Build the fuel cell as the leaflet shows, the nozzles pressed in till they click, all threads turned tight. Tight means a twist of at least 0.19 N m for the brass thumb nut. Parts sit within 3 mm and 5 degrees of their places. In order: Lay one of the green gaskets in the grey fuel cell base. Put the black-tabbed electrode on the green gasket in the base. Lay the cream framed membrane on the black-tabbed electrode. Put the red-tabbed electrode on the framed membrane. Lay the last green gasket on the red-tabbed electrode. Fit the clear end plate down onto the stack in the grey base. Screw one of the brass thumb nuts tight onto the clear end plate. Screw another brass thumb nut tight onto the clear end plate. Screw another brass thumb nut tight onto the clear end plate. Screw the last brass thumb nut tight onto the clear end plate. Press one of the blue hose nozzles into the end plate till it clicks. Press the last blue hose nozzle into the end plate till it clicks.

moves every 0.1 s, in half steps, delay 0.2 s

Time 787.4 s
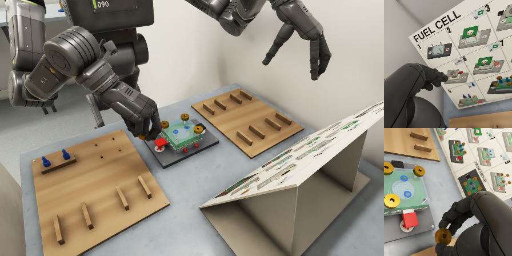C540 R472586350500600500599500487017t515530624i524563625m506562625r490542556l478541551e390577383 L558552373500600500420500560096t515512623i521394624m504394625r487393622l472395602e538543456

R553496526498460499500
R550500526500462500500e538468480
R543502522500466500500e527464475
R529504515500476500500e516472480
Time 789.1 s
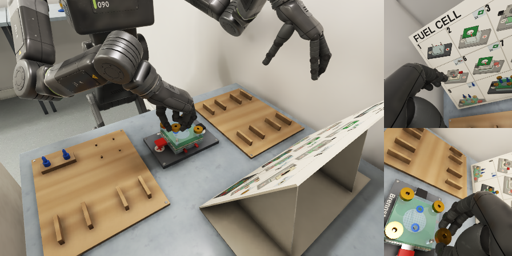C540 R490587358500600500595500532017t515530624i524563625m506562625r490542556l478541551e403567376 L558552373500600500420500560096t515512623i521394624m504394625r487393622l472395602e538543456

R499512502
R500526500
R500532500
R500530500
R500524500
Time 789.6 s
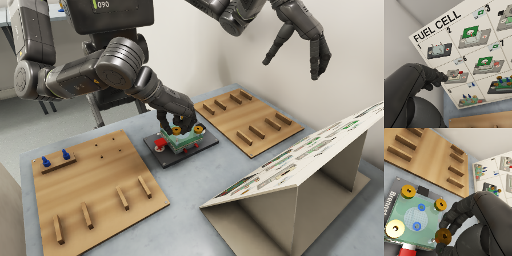C540 R490590358500600500595500532018t514530624i524563625m506562625r490543556l478541551e403568377 L558552373500600500420500560096t515512623i521394624m504394625r487393622l472395602e538543456

R499516502
R499508502
hold
hold
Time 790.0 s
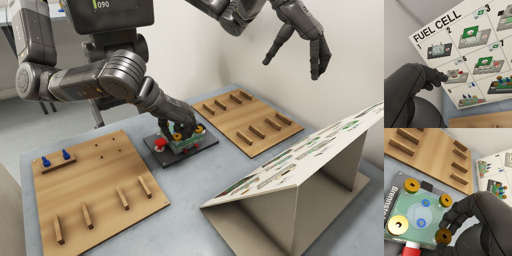C540 R491595358500600500595500532018t514530624i524563625m506562625r490543556l478541551e402569378 L558552373500600500420500560096t515512623i521394624m504394625r487393622l472395602e538543456

R497498501500504500500
R497498501500514500500
R497500501500552500500
R497500501500590500500
R497500501500614500500e493548550
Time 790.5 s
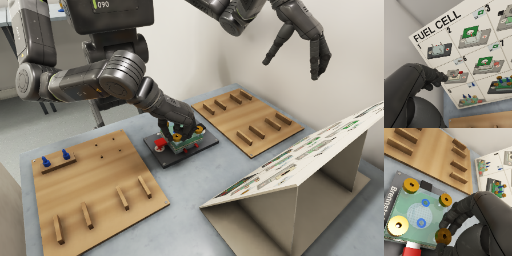C540 R491595358500600500596500528017t514530624i524563625m506562625r490543556l478541551e402570379 L558552373500600500420500560096t515512623i521394624m504394625r487393622l472395602e538543456

R497500501500620500500
R497500501500622500500
R499500502500622500500e545512537
R499500502499620502500e553490514
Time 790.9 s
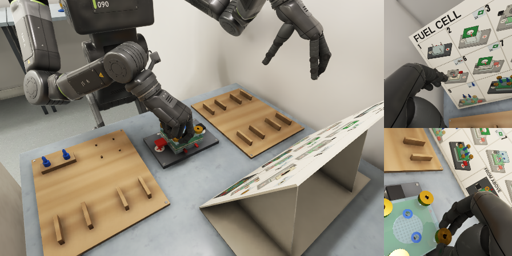C540 R490595358500600501587500451017t514530624i524563625m506562625r490543556l478541551e402580391 L558551373500600500420500560096t515512623i521394624m504394625r487393622l472395602e538543456

R497500501499614502500t504516495
R497498501499576502500
hold
hold
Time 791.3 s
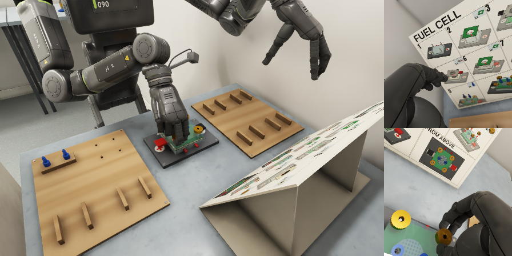C540 R490595358501600500534500406018t513530624i524562625m506562625r490543556l478541551e410579394 L558552373500600500420500560096t515512623i521394624m504394625r487393622l472395602e538543456

R497500501500500500500
hold
R497498501500496500500t502508498i499496499m500497499
R499496502500486500500t499500500i500499500m500500501
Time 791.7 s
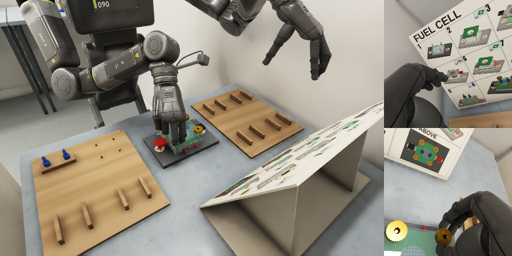C540 R490595358500600500521500402018t514530624i524562625m506562625r490543556l478541551e413579395 L558552373500600500420500560096t515512623i521394624m504394625r487393622l472395602e538543456

R499496502500458500500t500499500i500501500m500501500e466498472
R499496502500422500500t500499500i500501500m500502500e432486440
R497496501500396500500t500498500i500502500m500502499
R496496499501384498500t500498500i500503500m500502500e421472435
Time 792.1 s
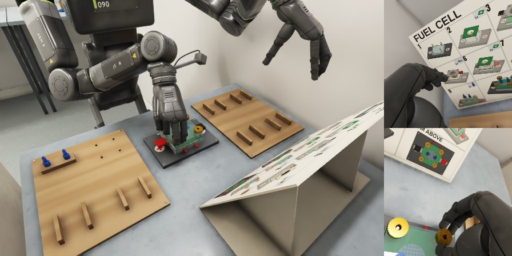C540 R491595358500600500533500406020t514528624i524564625m506563626r490543556l478541551e411579393 L559552373500600500420500560096t515512623i521394624m504394625r487393622l472395602e538543456

R497496501501384498500t500498500m500502500
R497496501499384497500t500499500m500503500r500499502l500499501
R499496502499384497500i500501500r500498504l500499503
R500496500501384498500t501500500i500501500l501498507
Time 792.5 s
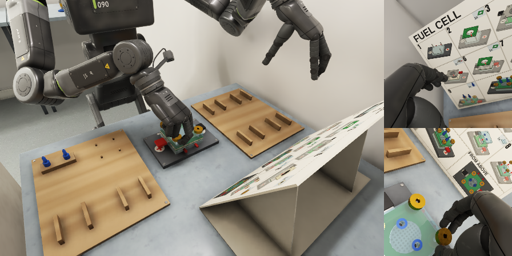C540 R490595358499600500589501454025t514526624i524566625m506566625r490543556l478541551e396573380 L558551373500600500420500560096t515512623i521394624m504394625r487393622l472395602e538543456

R500496500501382498500r500499506
R500496500501382498500l500500503
R499496502501384498500l500500502
R501496503501382498500r500500502l500500502
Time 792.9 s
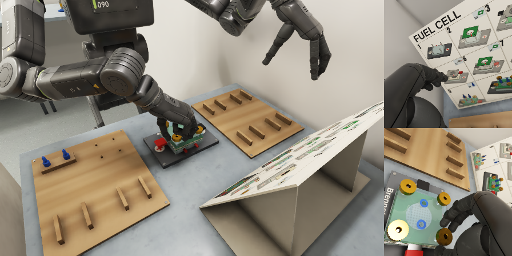C540 R490595358499600499595501532027t515526624i524567625m506568625r490541561l479539557e398564372 L558552373500600500420500560096t515512623i521394624m504394625r487393622l472395602e538543456

R499494504501406498500r500500502
R498494503501450498500r500500502
hold
hold
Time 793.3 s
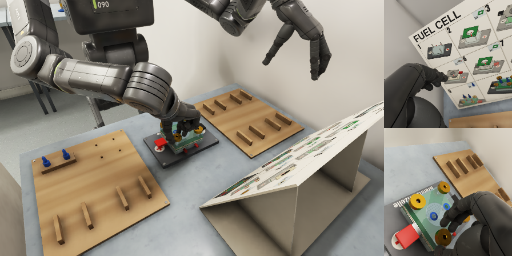C540 R491595358500600500547500588027t515526624i524568625m506568625r490541565l478539559e416551371 L559552373500600500420500560096t515512623i521394624m504394625r487393622l472395602e538543456

R497498501
hold
Re499490494
Re493478486
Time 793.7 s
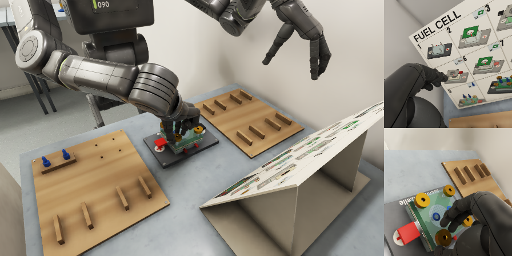C540 R490595358500600501541499591027t515526624i524568625m506568625r490541566l478539559e417549371 L558551373500600500420500560096t515512623i521394624m504394625r487393622l472395602e538543456

Re489470481
Re491468482
Re494466484
Re496464485
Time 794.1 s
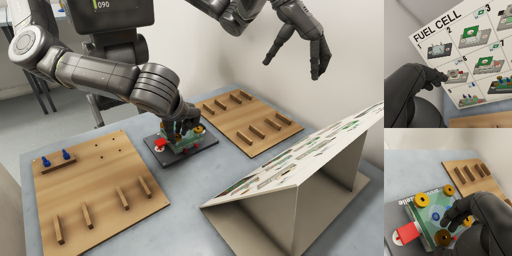C540 R491595358500600500541500591027t515526624i524568625m506568625r490541566l478539559e416546369 L559552373500600500420500560096t515512623i521394624m504394625r487393622l472395602e538543456

Re499464487
R498498503e501466488
Re501464491
Rt500501500i500499500m500499500e506462492
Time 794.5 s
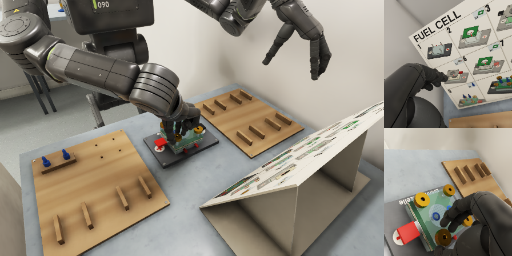C540 R490595358500600500541500591027t515526624i524568625m506568625r490541566l478539559e415539366 L558552373500600500420500560096t515512623i521394624m504394625r487393622l472395602e538543456

R497498501500502500500t500505500i500495500m500495500
R497498501500504500500
R498498503500508500500t500502500i500495500m500495500
R498498503500516500500t500499500i500495500m500495500
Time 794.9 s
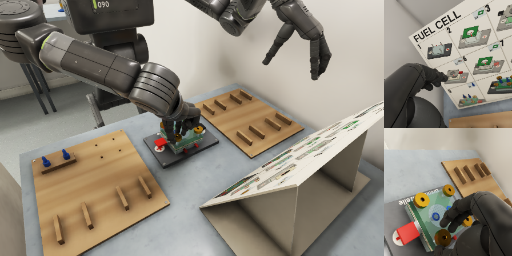C540 R490595358500600500541500591025t515527624i524566625m506566625r490541566l478539559e415532364 L558552373500600500420500560096t515512623i521394624m504394625r487393622l472395602e538543456

R499498502500546500500i500501500m500498500
R498498499498584499500t501508498i499499499m500499499
R496498499500602500500t502516496i499496498m500497497r500500497l501500498
R494496501501596498500t502520495i499491498m500494497e425474476
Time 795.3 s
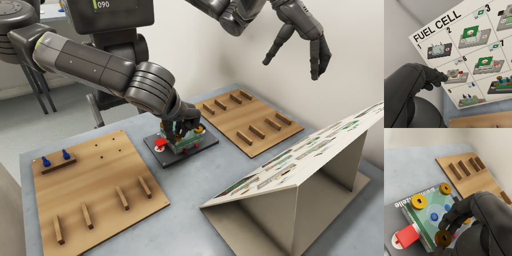C540 R491595358500600500554500584021t514526625i524562626m506562626r490541566l478539559e410533362 L559552373500600500420500560096t515512623i521394624m504394625r487393622l472395602e538543456

R498496503501586498500t503516495i499491497m500493497r500500497l501500497
R499496504498576499500t504515496i498490497m500492497r500500497
R499496504500568500500l501500498
R499496504500564500500r500500497l500500498e495474497
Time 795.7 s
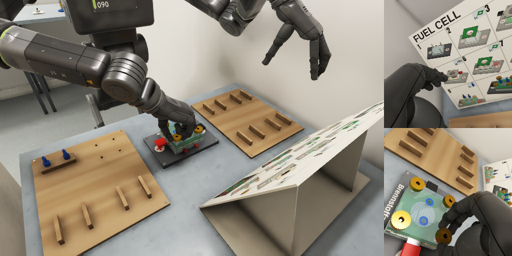C540 R490595357499600500594501534017t513531624i524563626m506563625r490541563l479539557e394528357 L558551373500600500420500560096t515512623i521394624m504394625r487393622l472395602e538543456

R499498504500564500500e493506500
R499498504500572500500r500500497l500500498e495542504
R498498503500582500500
R499496502498594499500t505515495r499501498l500501498
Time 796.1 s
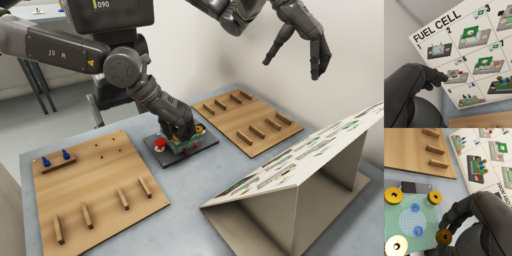C540 R490595358499600500599501488017t513530624i524562625m506562625r490541560l479539554e391523356 L558552373500600500420500560096t515512623i521394624m504394625r487393622l472395602e538543456

R501496503497606501500
R501498503499616502500
R501498503500622500500r500501499l500501499e592530531
R501496503499622502500
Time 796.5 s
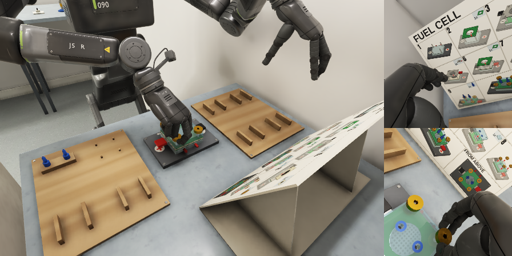C540 R490595358500600501574500433017t514531624i524562625m506562625r490541557l479540552e395531357 L558551373500600500420500560096t515512623i521394624m504394625r487393622l472395602e538543456

R501496503499622502500
R501498503501624503500e603526558
R499498502501622503500e599502557
R498498503501608503500e589480550
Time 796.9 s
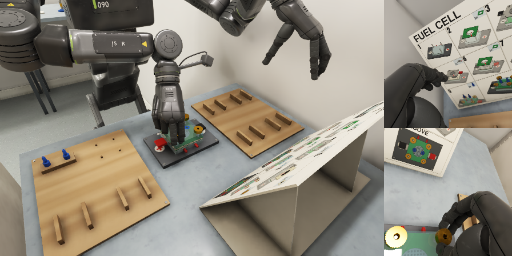C540 R490595358501600500500500400017t514530624i524562625m506562625r490542556l478541551e413538364 L558551373500600500420500560096t515512623i521394624m504394625r487393622l472395602e538543456

R498496503501568503500
hold
hold
hold
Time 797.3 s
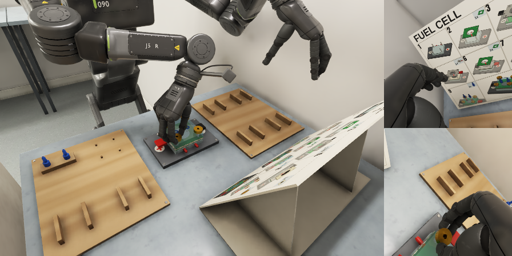C540 R490595358501600500436500423017t514530624i524562625m506562625r490542556l478541551e428537373 L559552373500600500420500560096t515512623i521394624m504394625r487393622l472395602e538543456

hold
hold
hold
hold
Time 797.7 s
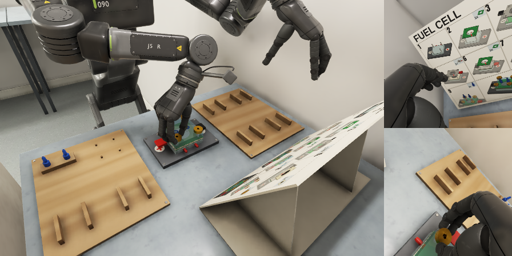C540 R490595358500600500435500424017t515530624i524562625m506562625r490542556l478541551e429537374 L558552373500600500420500560096t515512623i521394624m504394625r487393622l472395602e538543456

R501496503
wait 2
R499496502498490499500t503510498i499493498m499495498r500501500
R499496502498476499500t501502500i500498500m500499500r500501500
R499496502500440500500t500499500i500501500m500501500r500499500e462482467
R499496502500404500500t499499500i500501500m501501500r500499500
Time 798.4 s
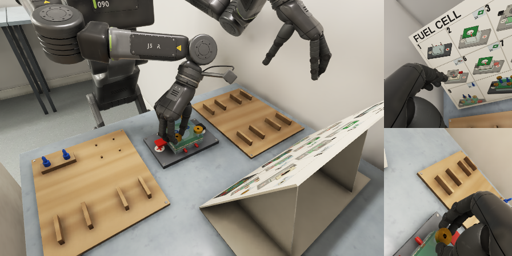C540 R490595358500600500438500422017t515530624i524563626m506562625r490542556l478541551e429537373 L558552373500600500420500560096t515512623i521394624m504394625r487393622l472395602e538543456

R497496501500382500500t500498499i500502499m500502499
R497496501500378500500t500497500i500502500e408468447
R497498501501380498500m500502500
R496498502501380498500e405470462
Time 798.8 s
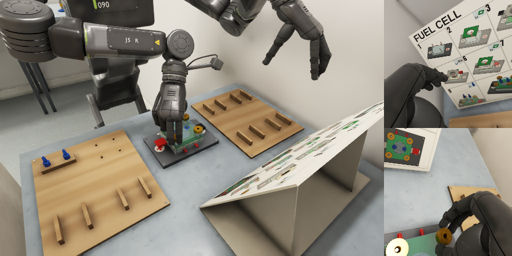C540 R491595358500600500509500400023t515528624i524566625m506566625r490542556l478541551e413531363 L558551373500600500420500560096t515512623i521394624m504394625r487393622l472395602e538543456

R496498502499380497500
R497498501498384499500e430468479
R496498499500400500500i499501500r500499502l500499501e456460487
R498496499501420498500
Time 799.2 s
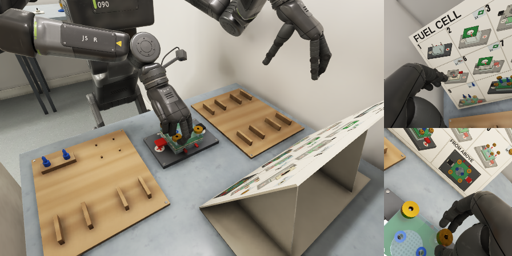C540 R491595358500600500573500432026t515526624i524567626m506567625r490542556l478541551e399527357 L558552373500600500420500560096t515512623i521394624m504394625r487393622l472395602e538543456

R498496499501430498500l500500502
R498500499501436498500r500500502l501500502
R499496497498438499500m500501500
R500498500498440499500r500501504l500500502
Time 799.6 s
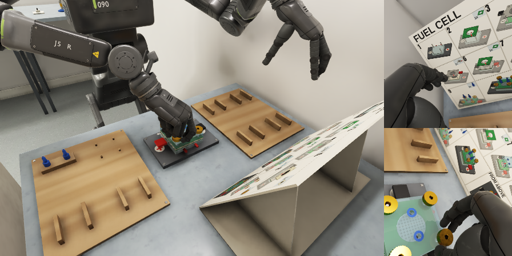C540 R490595358499600500598501482026t515526624i523568626m506567625r490541558l478540553e393520356 L558552373500600500420500560096t515512623i521394624m504394625r487393622l472395602e538543456

R501498503500438500500r500500504l500500502e506554506
R498498503500432500500e509576511
R497498501500422500500r500500502l500500502e530586520
R497498501499412497500r500500502e554578527
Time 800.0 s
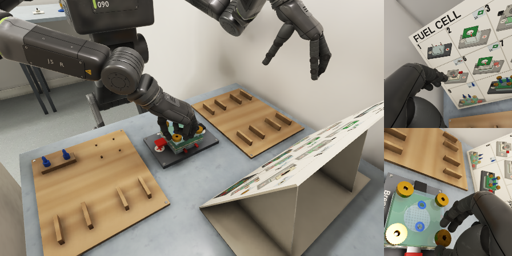C540 R491595358499600500597501524027t515526624i523568626m506568625r490541563l478540556e393524356 L558552373500600500420500560096t515512623i521394624m504394625r487393622l472395602e538543456

R498500503500398500500l500500502
R498500503500388500500r500500502
R499496504498418499500
R499494504498460499500l500500501
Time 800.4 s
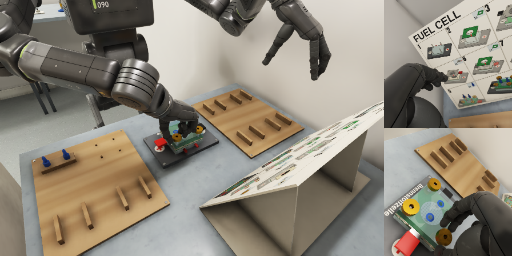C540 R490595358500600500564500577027t515526624i523568626m506568625r490541565l478540558e403538361 L558552373500600500420500560096t515512623i521394624m504394625r487393622l472395602e538543456

Rr500499500
Rl501499501
Rl501499501
Rt500501500
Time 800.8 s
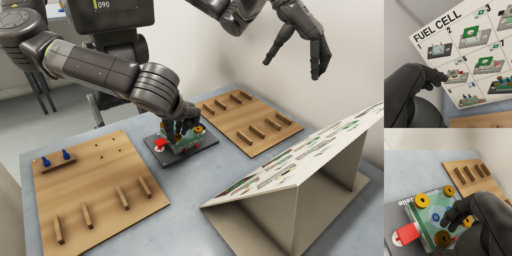C540 R490595358500600500540500591028t515525624i523568626m506568625r490540566l478540559e414537365 L558552373500600500420500560096t515512623i521394624m504394625r487393622l472395602e538543456

hold
R498500499
hold
hold
hold
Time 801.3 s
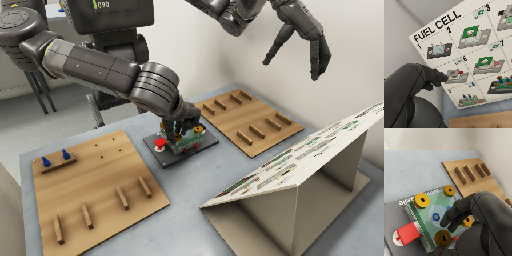C540 R491595358500600500541500591028t515525624i523568626m506568625r490540566l479539560e414537365 L559552373500600500420500560096t515512623i521394624m504394625r487393622l472395602e538543456

R497498501500502500500t500504500i500494499m500495500
R497498501500506500500i500493499
R497498501500512500500t500505500i500494500m500495500
R499498502500522500500t500499500i500501500m500495500
R499498502500558500500i500501500m500495500
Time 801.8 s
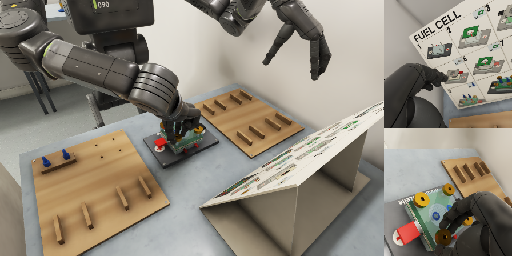C540 R490595358500600500543500590021t515528625i524563625m506564625r490540566l479539560e414537365 L558552373500600500420500560096t515512623i521394624m504394625r487393622l472395602e538543456

R497498501500592500500t501506499i500496499m500499499
R494498501501602498500t502514497i499493499m500497498r500501498l500500498e398500472
R494498501501596498500t502519495i499490498m500494497r500500497
R496496502501590498500t503518495i498490497m499492497r500500497l501500497
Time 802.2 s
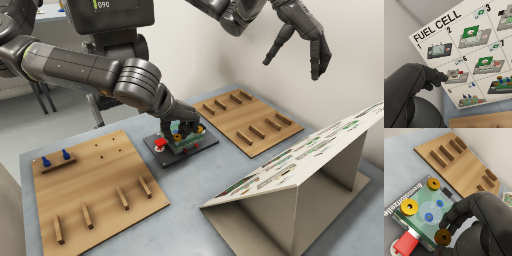C540 R491595358499600499578501563019t514528624i524563626m506562626r490540566l479539559e403539361 L559552373500600500420500560096t515512623i521394624m504394625r487393622l472395602e538543456

R498498503500584500500t503516495m499491496r500500497e462488491
R499498504500580500500t504516495r500500497l501501498
R499498502500580500500r500500497l500500498
R498498503500584500500r500500497l500500498
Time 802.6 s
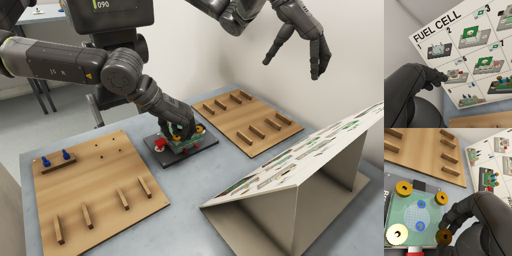C540 R490595358499600500600501508017t513530624i524562626m506562625r490540562l479539556e390536358 L558551373500600500420500560096t515512623i521394624m504394625r487393622l472395602e538543456

R499496502498586499500
R501496503498596499500r500501497l500501498
R501498503500608500500
R501498503500618500500
